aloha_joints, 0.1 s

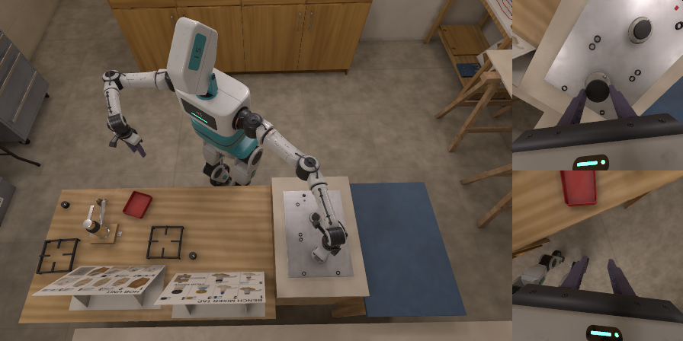R joints 87 58 -81 117 92 -97 52, 400 -250 978, -1 0 -100, 12 -99 0, 50. L joints 86 85 -77 40 83 -95 -144, 286 779 975, 0 0 -100, -99 13 0, 56. Torso joints 383. Base. Camera 667 728 2258, -37 -29 -88, -59 81 -2
[1.501, 1.491, -1.350, 0.690, 1.447, -1.664, -2.512, 0.44, 1.520, 1.016, -1.410, 2.043, 1.605, -1.693, 0.907, 0.39, 0.383, 0.000, 0.000, 0.000]

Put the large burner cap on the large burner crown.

[1.454, 1.495, -1.367, 0.695, 1.495, -1.621, -2.508, 0.36, 1.520, 1.016, -1.410, 2.043, 1.605, -1.693, 0.907, 0.39, 0.383, 0.000, 0.000, 0.000]
